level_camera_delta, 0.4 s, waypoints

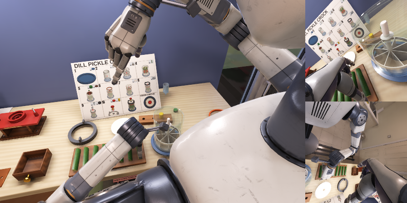R -73 205 403, -26 90 35, -44 21 -87, 71, tips 15 -12 123, 15 106 124, 6 43 75, -10 40 66, -21 39 59. L -76 568 424, 0 100 1, 24 1 -97, 72, tips 15 12 123, 15 -105 124, 6 -44 75, -10 -40 67, -21 -39 59. Base. Camera 621, -1 63 78, 100 2 0

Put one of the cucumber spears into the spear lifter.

R500501500500501500499t500500500i500500500m500500500r500499500l500500499 L499525499500500500499t500500500i500500500m500500500r500500500l500500500 B500499499
